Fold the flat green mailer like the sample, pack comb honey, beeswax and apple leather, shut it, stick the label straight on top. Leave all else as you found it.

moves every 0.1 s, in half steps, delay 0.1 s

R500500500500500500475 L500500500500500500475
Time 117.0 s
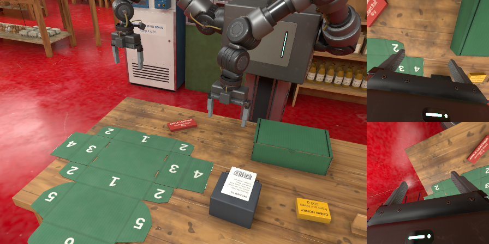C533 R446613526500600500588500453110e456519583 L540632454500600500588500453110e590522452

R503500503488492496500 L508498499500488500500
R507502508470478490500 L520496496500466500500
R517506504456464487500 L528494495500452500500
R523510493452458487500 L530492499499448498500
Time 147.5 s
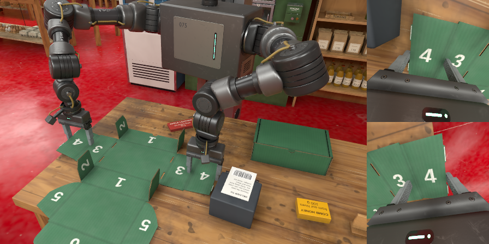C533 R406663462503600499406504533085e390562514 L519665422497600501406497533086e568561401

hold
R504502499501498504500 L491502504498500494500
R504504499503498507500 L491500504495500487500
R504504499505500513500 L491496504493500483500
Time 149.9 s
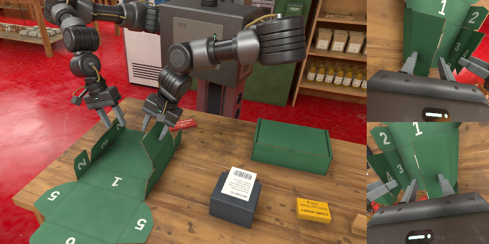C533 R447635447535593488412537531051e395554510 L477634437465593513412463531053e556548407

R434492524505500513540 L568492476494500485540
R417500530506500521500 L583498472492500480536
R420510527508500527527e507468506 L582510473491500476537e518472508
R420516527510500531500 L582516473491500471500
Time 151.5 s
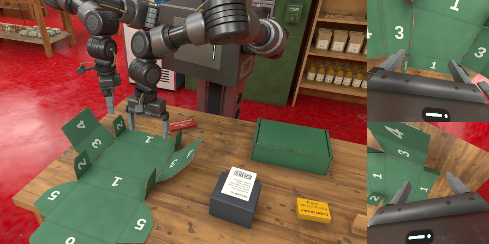C533 R437633476500600498485502599090e395542516 L472640443499600501406499533110e527541423

R529552519504586500500 L466598513
R521544511503554501500 L484574508
R514532508500522500500 L494544502498500501500
R508518503 L498518501
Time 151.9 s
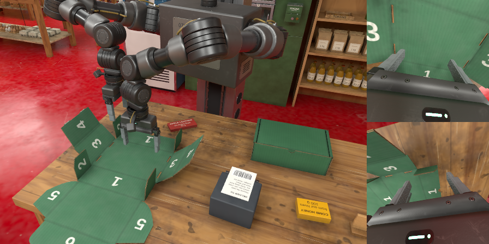C533 R442643479500600500532500595090e396549511 L466657446500600501406500533110e516555426

hold
hold
L502500499
hold
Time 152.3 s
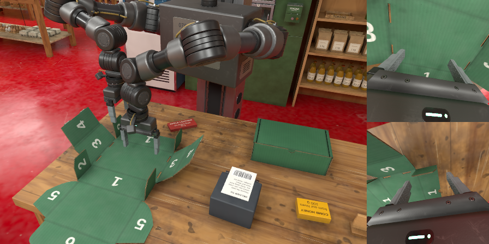C533 R443644480500600500533500594090e396551510 L466658446500600500406500533110e515557426

hold
R488532496 L491522504500502500500
R477562492501502502500 L483546505
R477564490 L484558504
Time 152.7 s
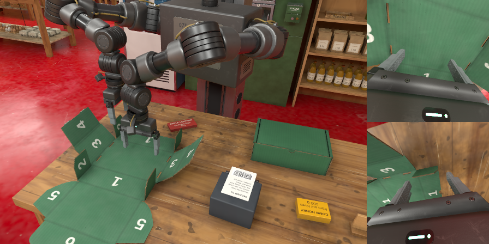C533 R441648479500600500533500594090e395553510 L465661446500600500406500534110e514557426

R486536486 L493548498
R495510487 L502532499
R496494484
R491482478e504478500
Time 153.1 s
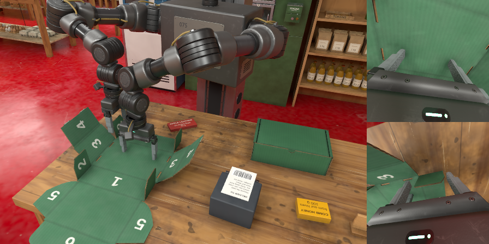C533 R439654477499600500534500594090e395560508 L463665447500600499406500534110e512563428

R490474474e503472503
R486468465e505470502
R482468453
R479474440
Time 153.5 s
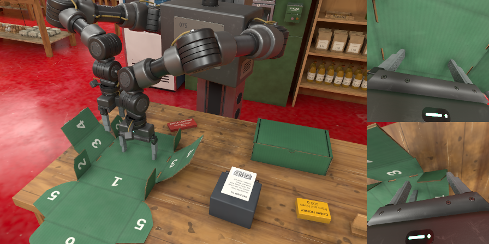C533 R438648473500600501533500594091e396556508 L463665447500600499406500534110e512563428

R478486431
R478500427
R478512427
R479526431
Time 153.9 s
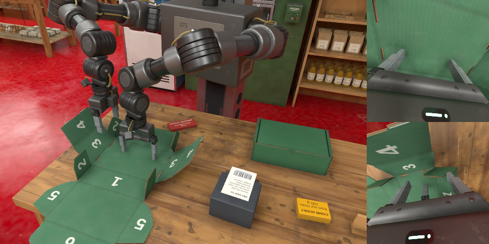C533 R434643462500600503534497594091e399552505 L463665447500600499406500534110e512563428

R480536439
R484542453
R487544466
R490540480
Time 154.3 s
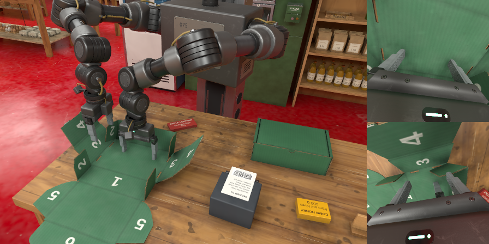C533 R432644451500600503533497594089e404554499 L463665447500600499406500534110e512563428

R490532487
R484504481
R475478464494502500516e507478502
R466468440
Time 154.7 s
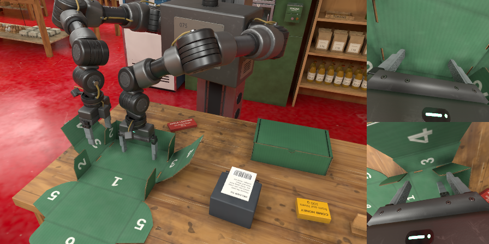C533 R430644448500600503533497594090e406555498 L463665447500600499406500534110e512563428

R463476422
R465500415
R466518419498500501505
R477544447
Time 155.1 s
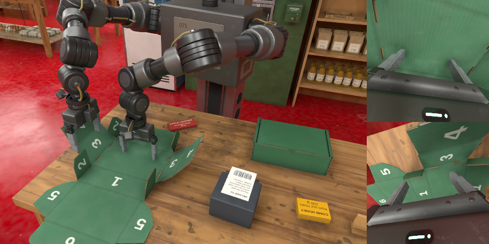C533 R424641434500600501534499594109e413553492 L463665447500600499406500534110e512563428

R490558474
R495546493
hold
hold
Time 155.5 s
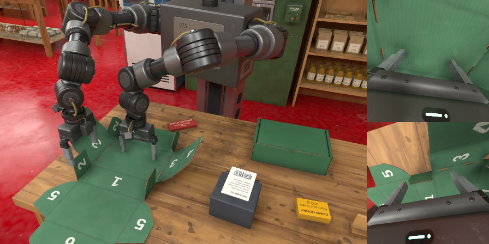C533 R422649429500600500534500594110e418560487 L463665447500600499406500534110e512563428

R499504496
hold
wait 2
R495506493
R495508491
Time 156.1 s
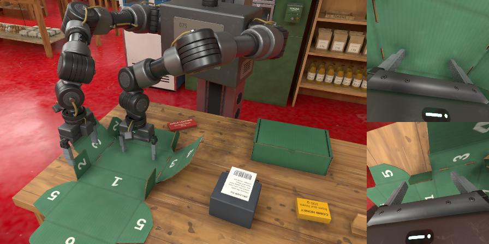C533 R422649429500600500534500594110e417560487 L463665447500600499406500534110e512563428

hold
hold
hold
R495476493
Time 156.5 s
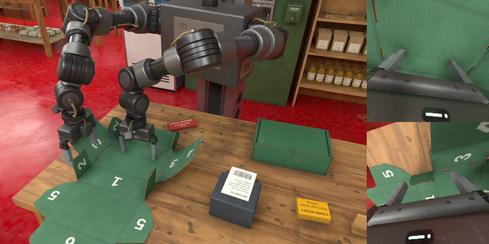C533 R421649429500600500534500594110e418561487 L463665447500600499406500534110e512563428

R496450495500500500480
R510440526
R527450569e448444553
R533460595e438440567
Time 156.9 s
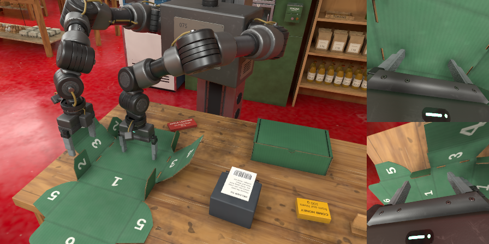C533 R423640432500600500534500594089e417555489 L463665447500600500406500534110e512563428

R534470603e445444569
R537484606e450460565
R538498608
R534516609
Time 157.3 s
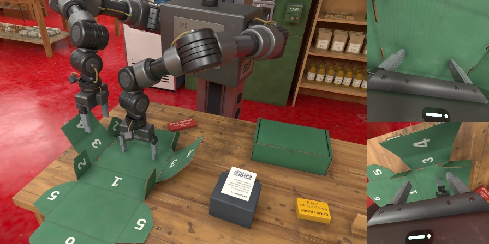C533 R431634453499600499534501594090e405544503 L463665447500600499406500534110e512563428

R530532598
R517548555
R505558513
R497554493
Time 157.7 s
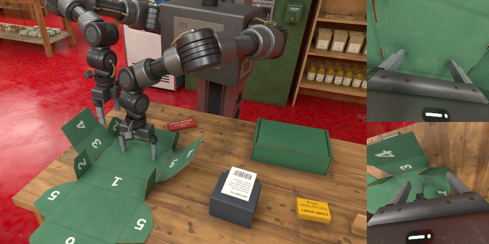C533 R436640469499600499534501594090e398547510 L463665447500600499406500534110e512563427

R497540493
R496518489e505506492
R493506481
R488498468
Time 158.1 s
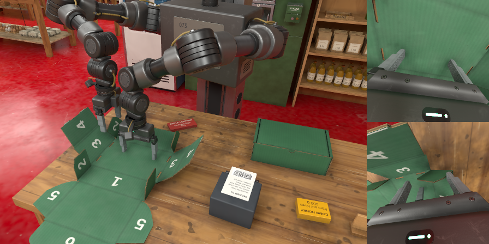C533 R436646468500600500534500594090e398552508 L463665447500600499406500534110e512563428

R486498458
R483502445
R480510439
R480520439
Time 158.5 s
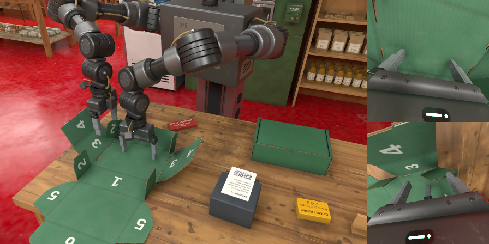C533 R433645460500600501534499594090e400551505 L463665447500600499406500534110e512563428

R483528445
R484530455
R488530468
R492524480
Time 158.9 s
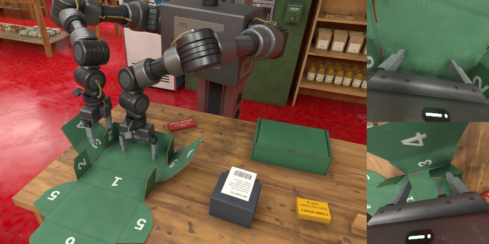C533 R431647450500600502534498594089e404553500 L463665447500600499406500534110e512563428

R495520487
R495518491496500501500
hold
R495518491
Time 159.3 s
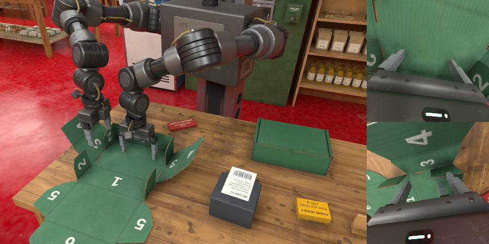C533 R430647449500600502534498594090e406554498 L463665447500600499406500534110e512563428

hold
hold
R486488475
R476464456494500502514e514468499
R468460433
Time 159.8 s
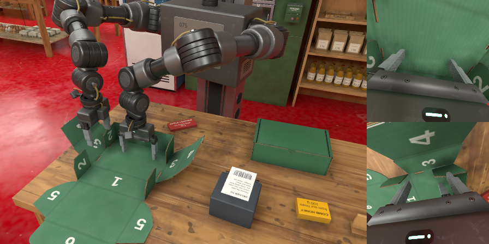C533 R429645447500600502534498594090e406554498 L463665447500600499406500534110e512563428

R466476423
R464500418
R466520419500500500505
R478544444
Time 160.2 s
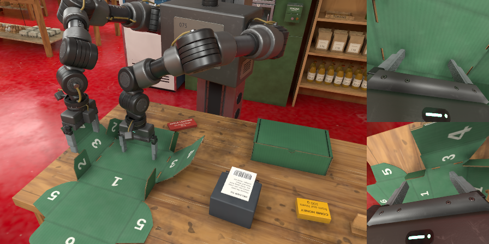C533 R423641433500600501534500594109e414552492 L463665447500600499406500534110e512563428

R490558474
R496546495
R497522499
R497506497
